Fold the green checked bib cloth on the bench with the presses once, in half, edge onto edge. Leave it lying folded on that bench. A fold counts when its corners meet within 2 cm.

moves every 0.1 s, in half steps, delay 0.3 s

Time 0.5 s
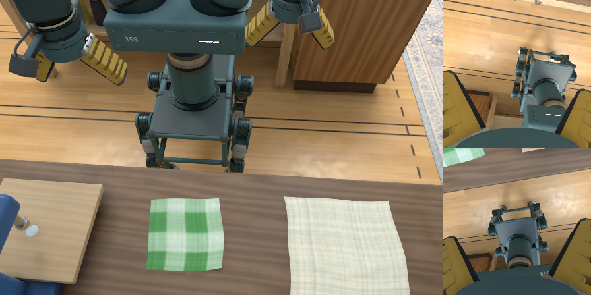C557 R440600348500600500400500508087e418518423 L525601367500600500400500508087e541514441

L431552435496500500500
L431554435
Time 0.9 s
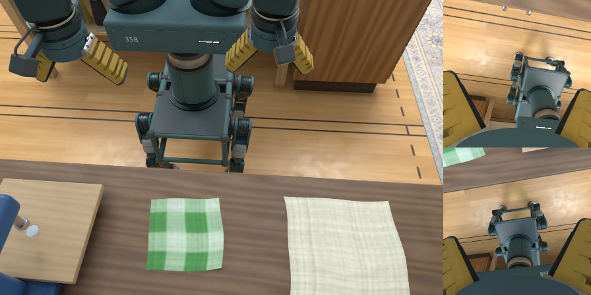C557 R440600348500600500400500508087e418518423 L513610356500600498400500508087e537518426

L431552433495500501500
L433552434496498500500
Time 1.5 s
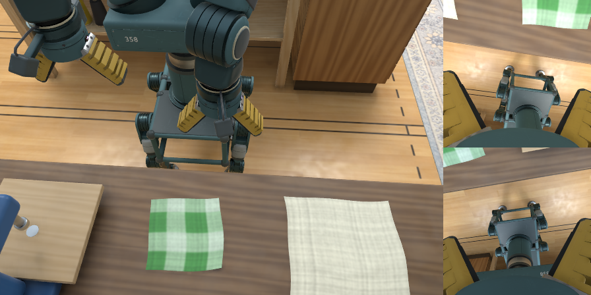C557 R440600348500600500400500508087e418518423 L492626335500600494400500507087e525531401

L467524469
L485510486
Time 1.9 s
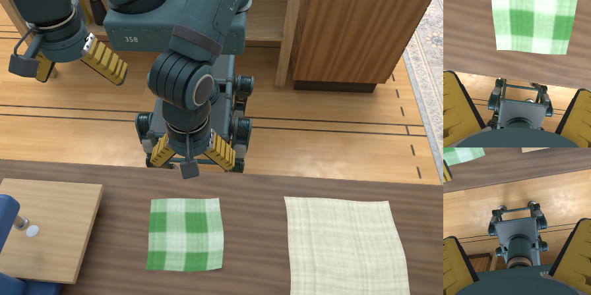C557 R440600348500600500400500508087e418518423 L482634325500600492400500507087e516539391

L498502499497500501477
L483512482490498501500
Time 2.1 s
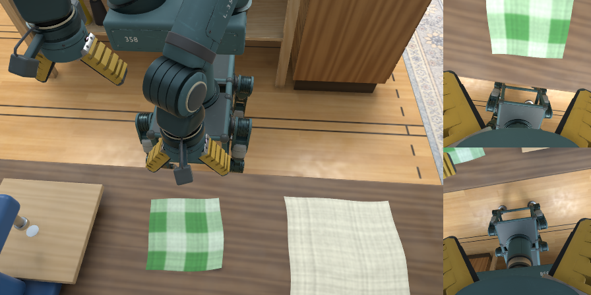C557 R440600348500600500400500508087e418518423 L481634325500600492400500507087e516539391

L465524465483496501460
L447538449474494501460
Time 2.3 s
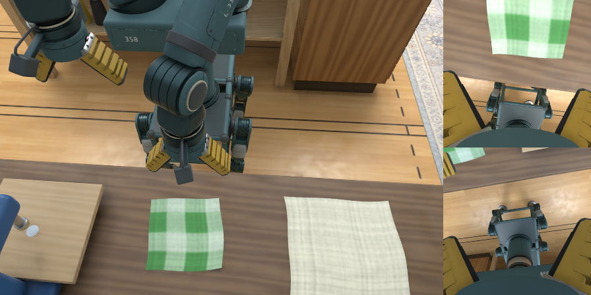C557 R440600348500600500400500508087e418518423 L481634325499600491400500507087e516539391

L443544447472494500460
L459532464479496499460e467528480
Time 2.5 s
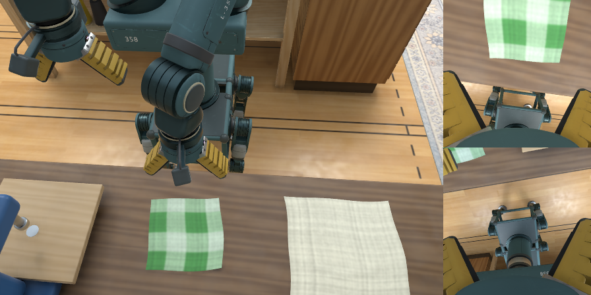C557 R440600348500600500400500508087e418518423 L478637322499599485400500506087e513541390

L485512486491498499479e508518486
Le531510491
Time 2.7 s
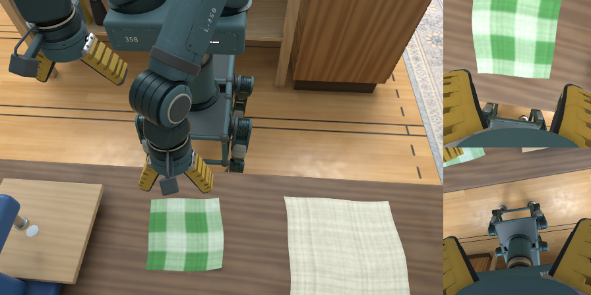C557 R440600348500600500400500508087e418518423 L472641316500597476400500504052e506544387

Le533512492
L490512489495498501493
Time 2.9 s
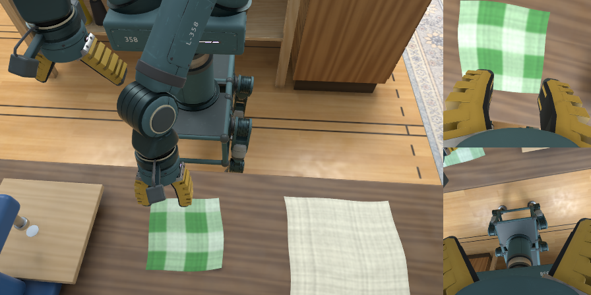C557 R440600348500600500400500508087e418518423 L470643314500596472400501503033e507546386

L470538468483496501500e468530483
L454562456473494502500e431540479
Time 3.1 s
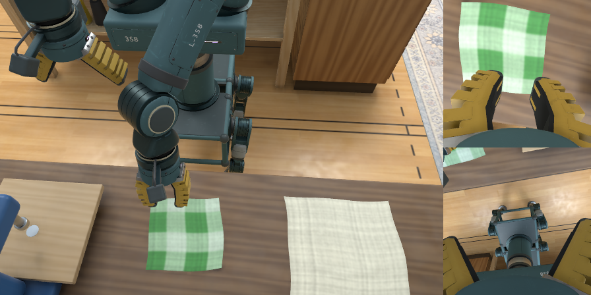C557 R440600348500600500400500508087e418518423 L470642314500596472400501503032e510547385

L453576458471494501500e414544483
L466570470477496500500e420542489
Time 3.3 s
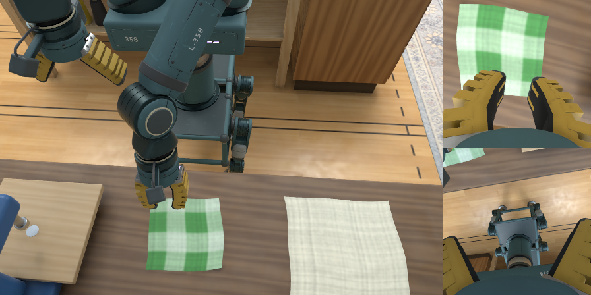C557 R440600348500600500400500508087e418519423 L468646311500595467400500501027e508550383

L481560484
L495542492
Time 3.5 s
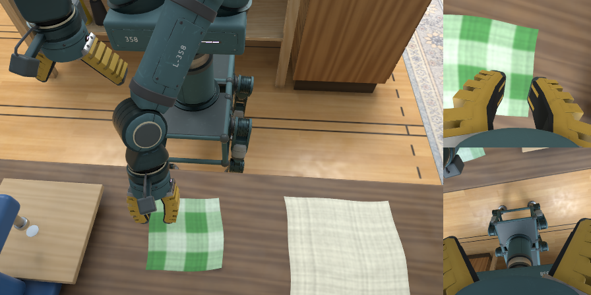C557 R440600348500600500400500508087e418518423 L463654307500591458400500499026e499555381

L499522497
hold
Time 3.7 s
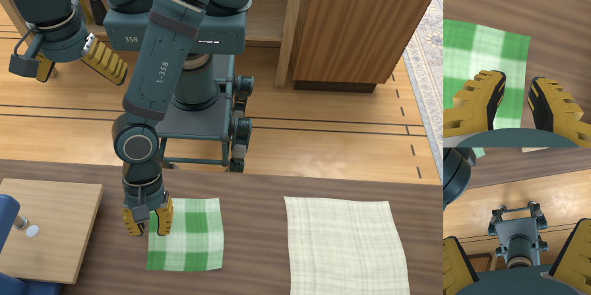C557 R440600348500600500400500508087e418519423 L461660305501589454400500498026e493559380

hold
hold
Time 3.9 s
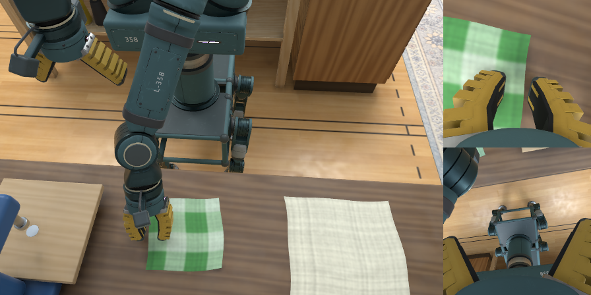C557 R440600348500600500400500508087e418519423 L461663305501588453400500498026e492561380

L501502498
L502506497
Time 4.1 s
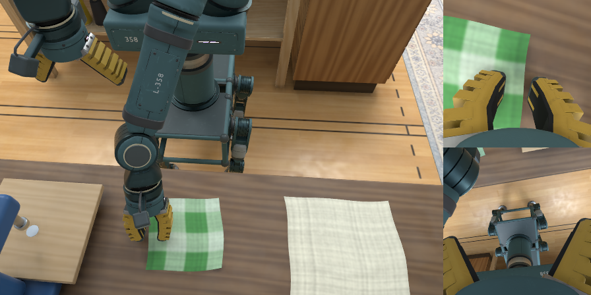C557 R440600348500600500400500508087e418519423 L460663305501588453400500498026e492561380

L503510495
L502512497
L501512498
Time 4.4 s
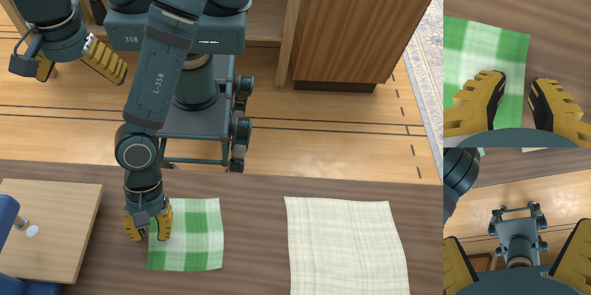C557 R440600348500600500400500508087e418519423 L461663305501588453400500498026e492562379

L500512500
L500500500
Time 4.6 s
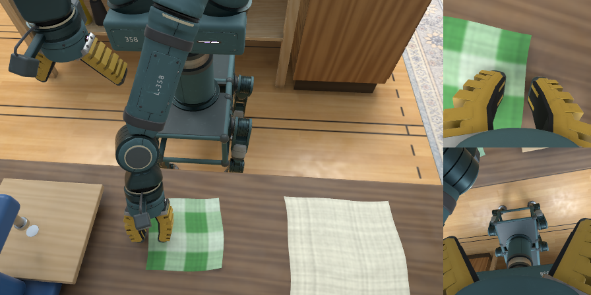C557 R440600348500600500400500508087e418519423 L461664304501588453400500498026e492563379

hold
hold
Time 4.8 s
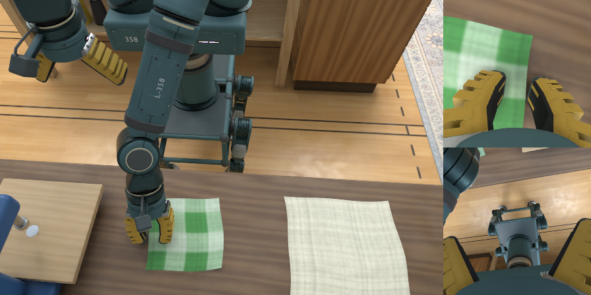C557 R440600348500600500400500508087e418519423 L461665304501588453400500498026e492563379

hold
hold
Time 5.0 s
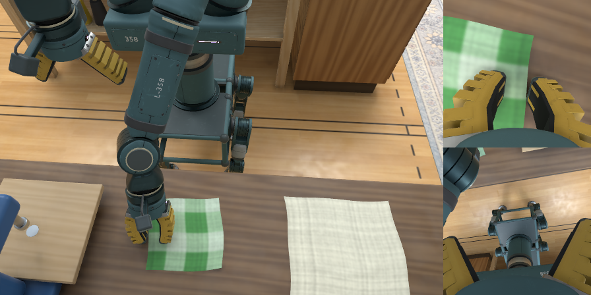C557 R440600348500600500400500508087e418519423 L461665304501588453400500498026e492563379

hold
L500504500
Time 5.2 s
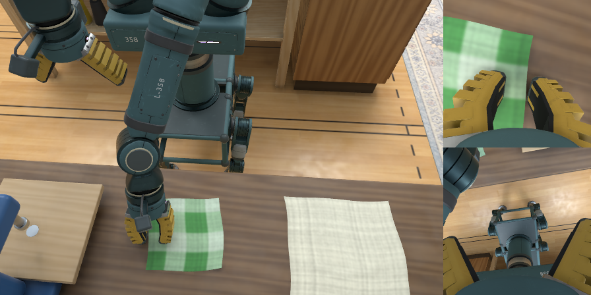C557 R440600348500600500400500508087e418519423 L461665304501588453400500498026e492563379

L499506502500500500473
L499508502
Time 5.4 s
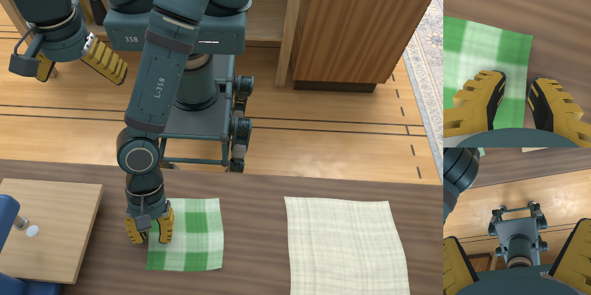C557 R440600348500600500400500508087e418519423 L461665304501588453400500498026e492563379

hold
hold
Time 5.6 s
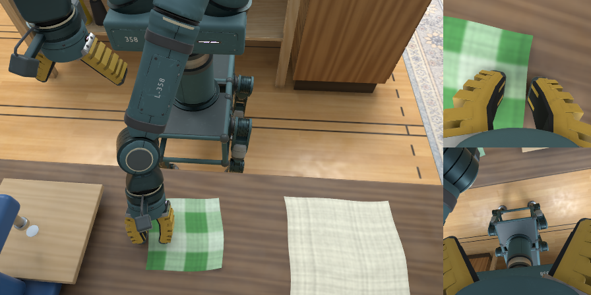C557 R440600348500600500400500508087e418519423 L461665304501588453400500498026e492563379

L500506500
L500506500
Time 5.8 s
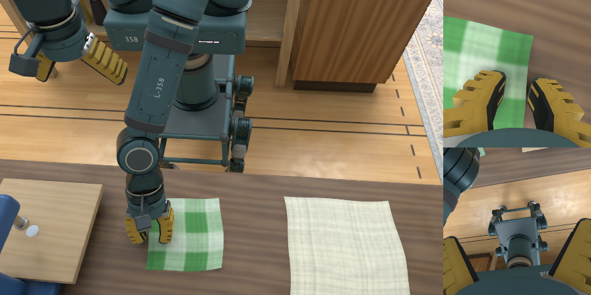C557 R440600348500600500400500508087e418519423 L461665304501588453400500498016e491563379

L500508500
L500506500
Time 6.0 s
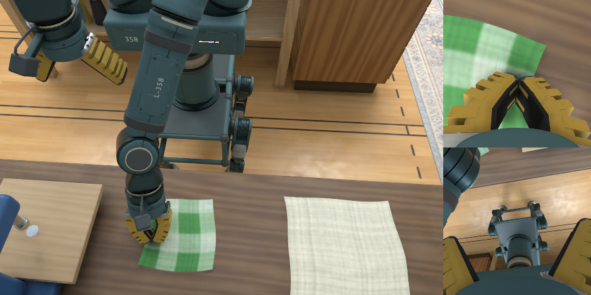C557 R440600348500600500400500508087e418519423 L461665304501588453400500498000e491563379

L500502500
L500500500
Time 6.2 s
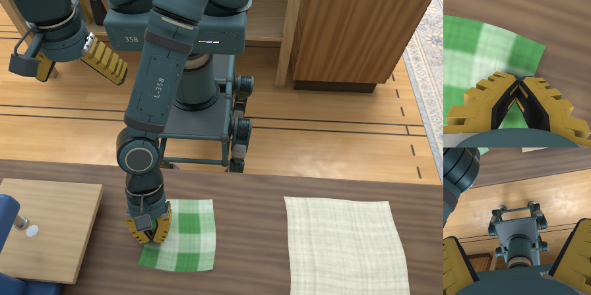C557 R440600348500600500400500508087e418519423 L461665304501588453400500498000e491563379

L500496500
hold
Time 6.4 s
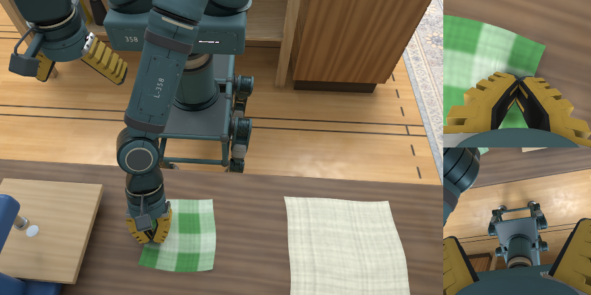C557 R440600348500600500400500508087e418519423 L461665304501588453400500498000e491563379

hold
hold
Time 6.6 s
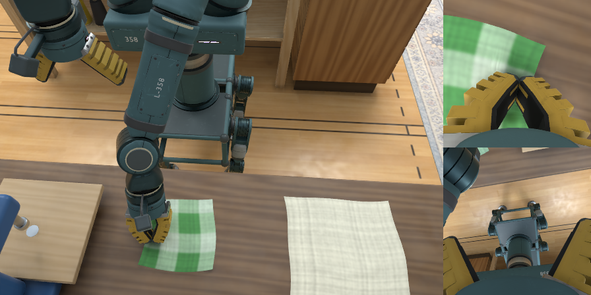C557 R440600348500600500400500508087e418519423 L461665304501588453400500498000e492563379

hold
L503498499498500515500
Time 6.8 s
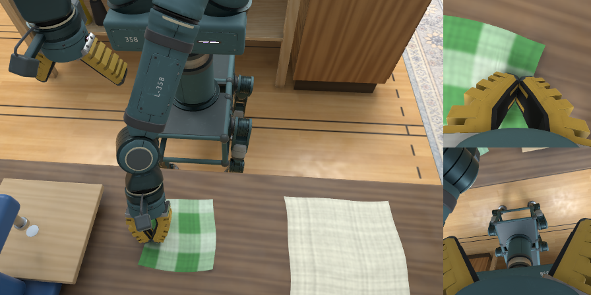C557 R440600348500600500400500508087e418519423 L461664304501588453400500498000e492562379

L504496500499500529500
L509496501499500537500
L507496500500500539500
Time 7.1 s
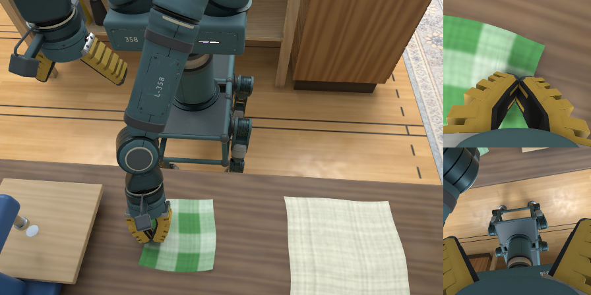C557 R440600348500600500400500508087e418519423 L461664304498588453400497498000e493562379

L507496500500500539500
L507498500500500539500
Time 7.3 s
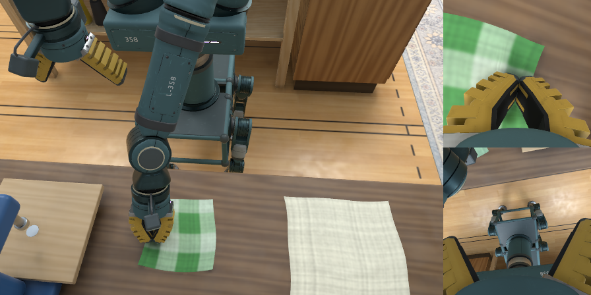C557 R440600348500600500400500508087e418519423 L462664304487587453401484498000e498561379

L507498500500500539500
L509498501500500539500
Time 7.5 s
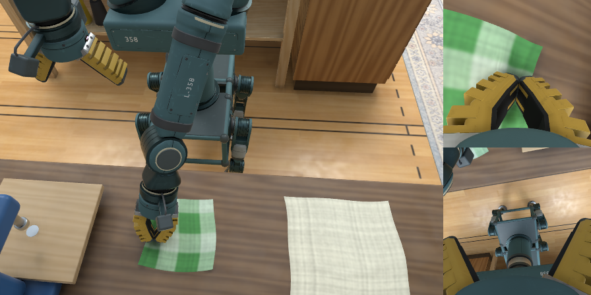C557 R440600348500600500400500508087e418519423 L462663304475584452405470498000e505561378

L509498501500500539500
L508498502499502541500
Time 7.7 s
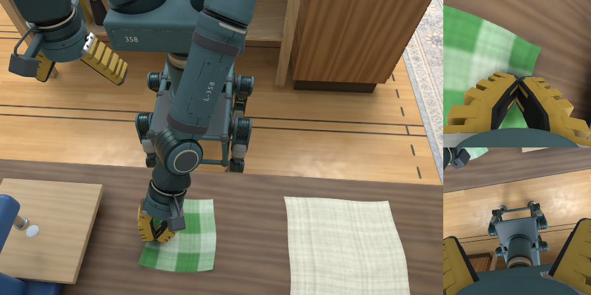C557 R440600348500600500400500508087e418519423 L463663304464580452409458498000e513563377

L510498503499502541500
L511498502499500541500
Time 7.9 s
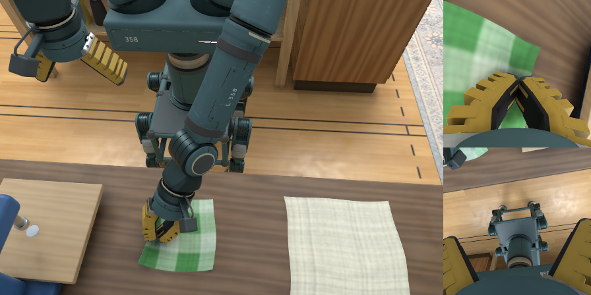C557 R440600348500600500400500508087e418519423 L464663304453574452416446498000e524568376

L512498500500500539500
L513496498500500539500
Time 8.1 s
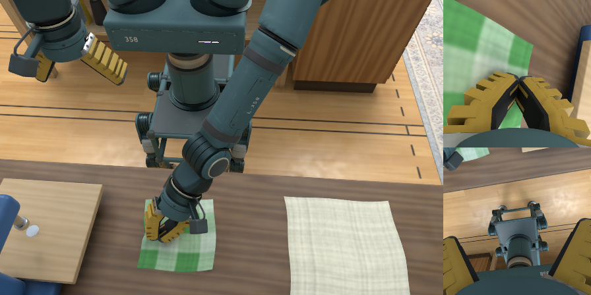C557 R440600348500600500400500508087e418519423 L465662305443567452425434498000e537577376

L517494499499500541500
L519492500497500540500
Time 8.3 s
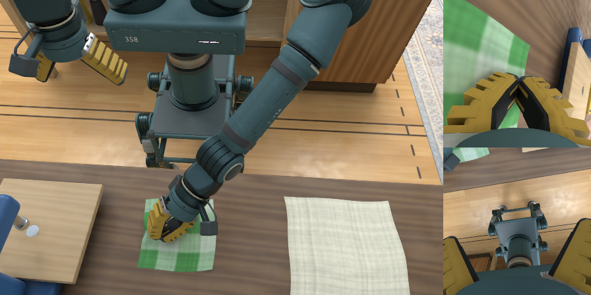C557 R440600348500600500400500508087e418519423 L465662305434558452434425498000e550591379

L521488501497500536500
L525484501498500531500
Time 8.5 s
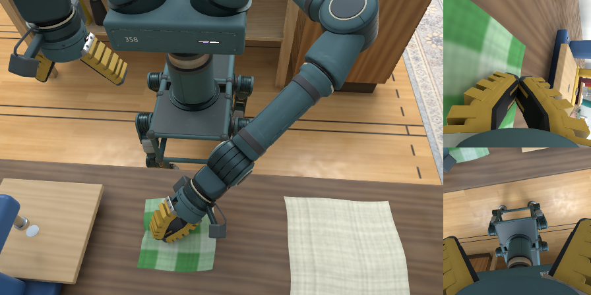C557 R440600348500600500400500508087e418519423 L467661304427548452446416498000e559609384

L534478502499502521500
L543478502e519530530
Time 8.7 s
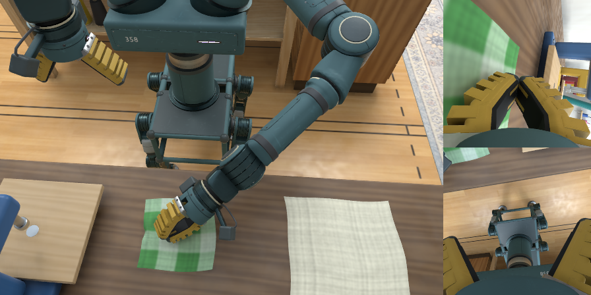C557 R440600348500600500400500508087e418519423 L469660304421538451457410499000e562624391

L548484501500500493500e527484514
L547498503501500479500e530454504
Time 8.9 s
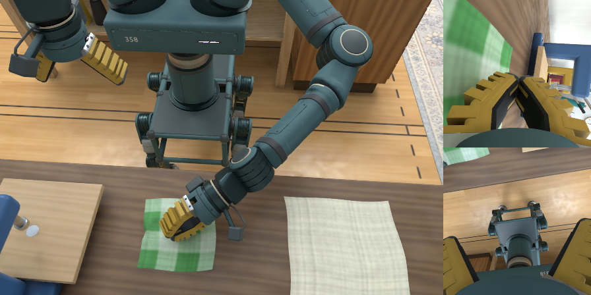C557 R440600348500600500400500508087e418519423 L473658304418531451465406499000e564632395

L544506501501500471500
L539516500502500466500
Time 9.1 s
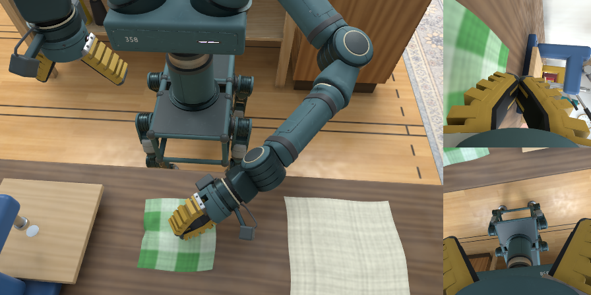C557 R440600348500600500400500508087e418519423 L478656305419532451464407500000e566632397

L533520499500500465500
L525520501501500471500
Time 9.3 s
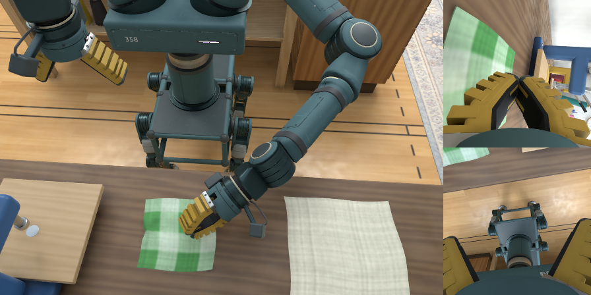C557 R440600348500600500400500508087e418518423 L483656305422540451454411499000e569625397

L514514499501500482500
hold
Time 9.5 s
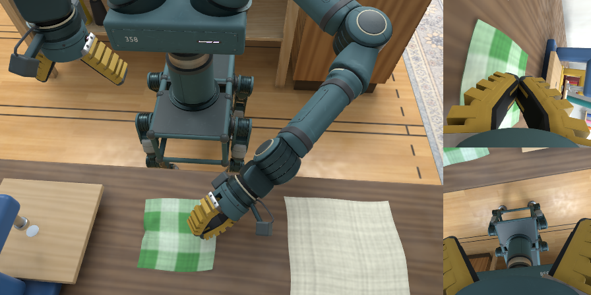C557 R440600348500600500400500508087e418518423 L486659305428550451444417499000e571616395

hold
L502500501
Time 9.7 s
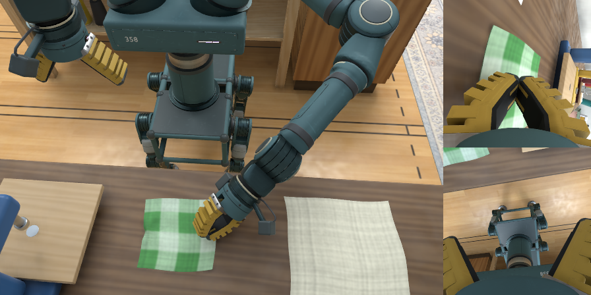C557 R440600348500600500400500508087e418518423 L488660305432555451438422499000e571612394

L502500501500500500513
L502500501
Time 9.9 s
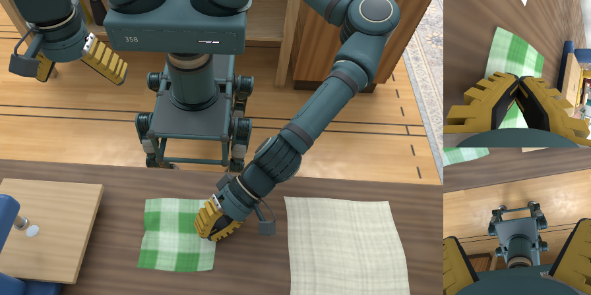C557 R440600348500600500400500508087e418519423 L488660305432555452437422499000e571611393

L504498500500500500514
L510486503
L513474506502500497519
L514468508503502490500
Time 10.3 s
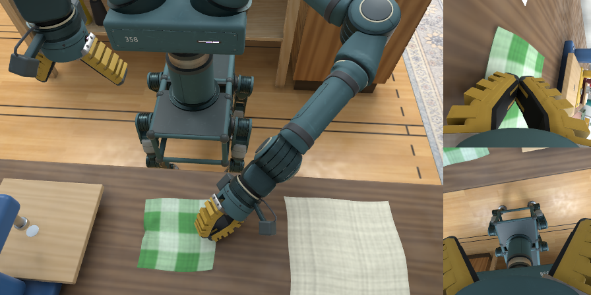C557 R440600348500600500400500508087e418519423 L488660305432555452437422499001e571611394

L511466513506504483516
L506464520509506477500e497432493
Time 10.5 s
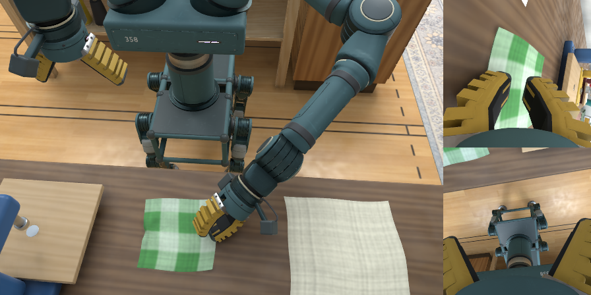C557 R440600348500600500400500508087e418519423 L490659305432555452437422499023e572609394

L505460526511508474520
L498460534515508472500
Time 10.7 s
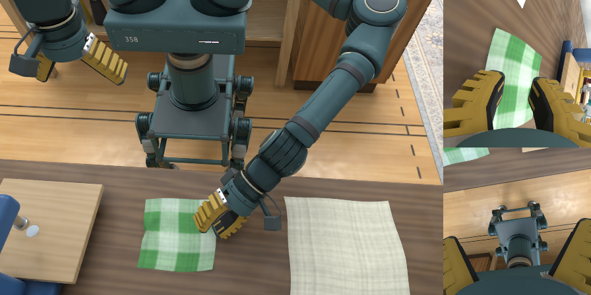C557 R440600348500600500400500508087e418519423 L491655306434559453434425498035e572602394

L493462538514508469522
L489466542514508469500
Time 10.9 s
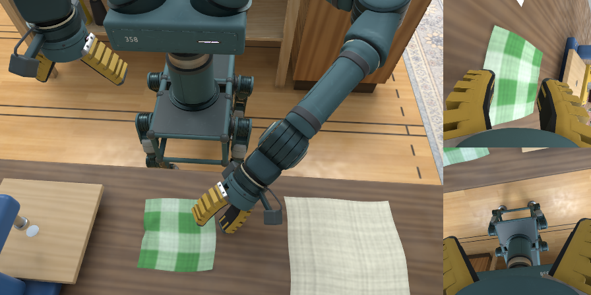C557 R440600348500600500400500508087e418519423 L492651308439566457428431497052e572595394

L488470544513508471506
L484474546514508469500
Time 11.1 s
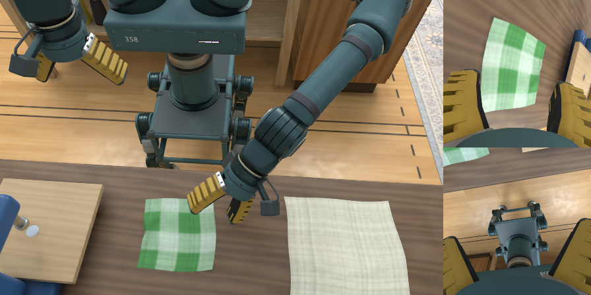C557 R440600348500600500400500508087e418519423 L492647312445574462421439496072e570586393

L481476547514508469500
L478480548514508469500e465450493
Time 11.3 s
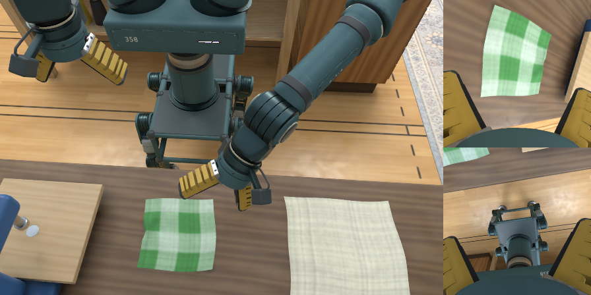C557 R440600348500600500400500508087e418519423 L491644317453581467414448496087e567578393

L479484546512506472500
L483488539510506476500
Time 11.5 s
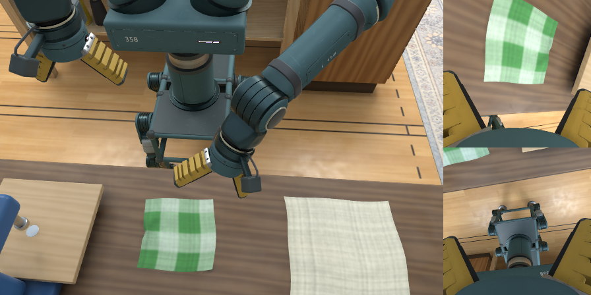C557 R440600348500600500400500508087e418519423 L489641321461588472409458496087e564571392

L488490528509504482500
L493494515506502490500
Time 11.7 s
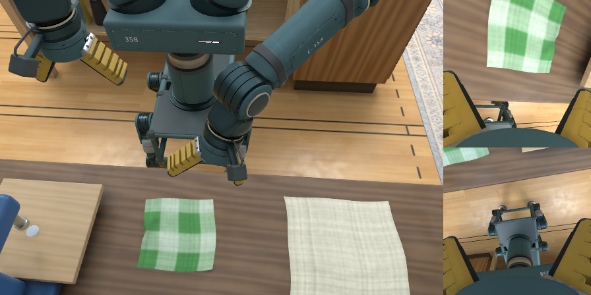C557 R440600348500600500400500508087e418519423 L487639326470593477405468497087e560566391

hold
hold
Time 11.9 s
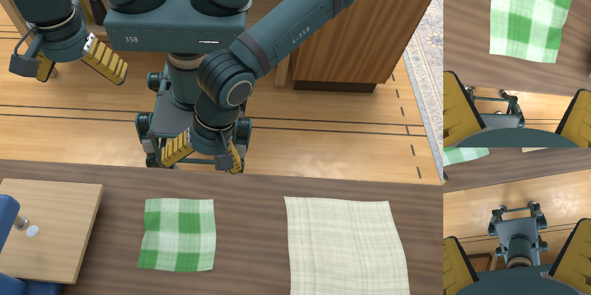C557 R440600348500600500400500508087e418519423 L485638330477595480403476498087e557563391

hold
L478510478493500496478
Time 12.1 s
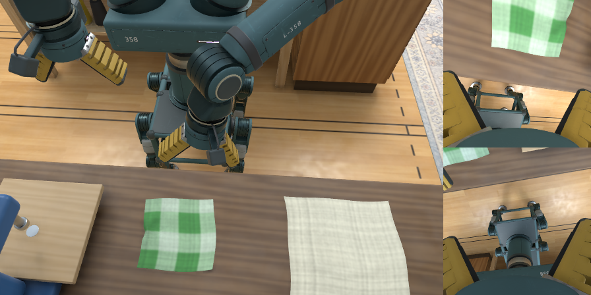C557 R440600348500600500400500508087e418519423 L485638331480596482402479498087e556563390

L456522457485500491460
L434532439479500488460e427524451
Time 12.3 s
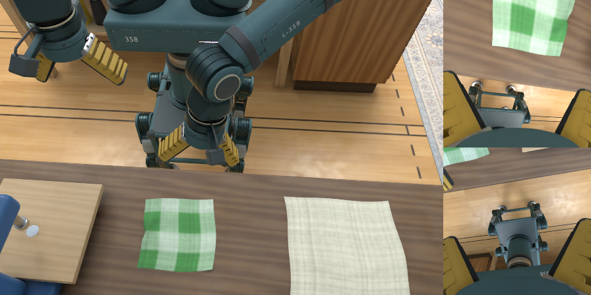C557 R440600348500600500400500508087e418519423 L485638331480596482402479498087e556563390

L427538431477500484460e414530448
L427546431475500483467e407538449
